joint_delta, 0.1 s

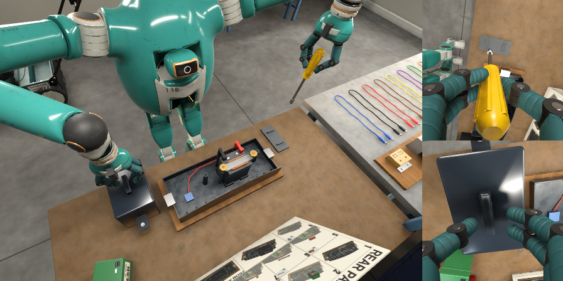R joints 103 84 -95 114 106 -76 -38, 403 -293 180, -1 3 -100, 8 100 3, 32, tips 0 -25 145, 12 24 147, -12 24 147. L joints 109 87 -72 103 -64 106 54, 390 317 365, 0 0 -100, 99 16 0, 13, tips 0 16 145, 12 -12 145, -12 -16 146. Torso joints 485. Base. Camera 706 -221 742, -47 30 -83, 47 88 6

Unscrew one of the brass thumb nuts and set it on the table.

R545448480492515510765501t500500501i500500500m500501500 L500501500500500500499487t500482492i500512495m500519492 B500500500
